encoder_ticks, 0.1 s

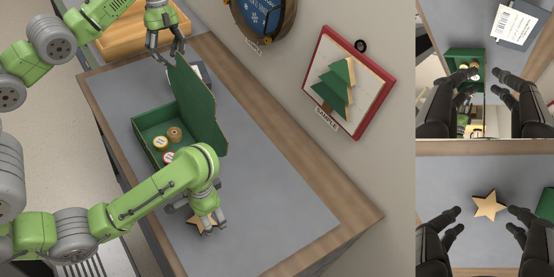R joints 10 -25 60 88 113 157 13, 435 -254 74, 11 -1 -99, 0 100 -1, 82, tips 19 -49 146, 18 49 146, -18 49 147, -18 -49 147. L joints 5 10 92 16 95 -165 -101, 552 163 239, 0 -31 -95, 100 -1 0, 23, tips 18 20 147, 18 -20 147, -18 -20 147, -18 20 147. Torso joints 676. Base. Camera 225 -576 904, 33 51 -80, 86 -51 3
2158,1761,2729,3045,3334,3833,2192,82,19,-49,146,18,49,146,-18,49,147,-18,-49,147,2107,2165,3095,2227,3133,172,899,23,18,20,147,18,-20,147,-18,-20,147,-18,20,147,676,0,0,2048

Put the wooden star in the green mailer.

2158,1762,2726,3045,3336,3832,2193,81,18,-47,146,18,47,146,-18,47,147,-18,-47,147,2107,2166,3093,2227,3133,172,899,24,18,20,147,18,-20,147,-18,-20,147,-18,20,147,676,0,0,2048
